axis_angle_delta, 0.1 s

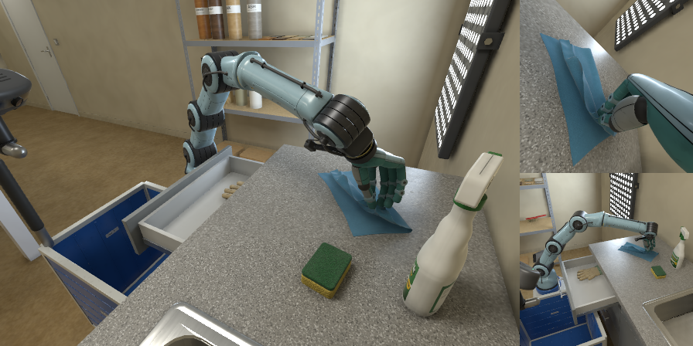R 26 -749 200, -8 -27 -96, 95 -30 0, 0, tips 18 48 148, 27 61 150, 4 57 149, -15 57 145, -33 60 130. Camera -535 -755 594, 74 42 -52, 47 -88 -4

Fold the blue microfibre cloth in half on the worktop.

position: -1.2 0.9 -1.7; rotation: -0.30 0.42 0.86 3.5; thumb: 0.5 3.9 -2.0; index: -0.4 -2.3 -1.1; middle: 0.2 -1.1 -0.6; ring: 0.0 0.0 0.0; little: 0.0 0.0 0.0
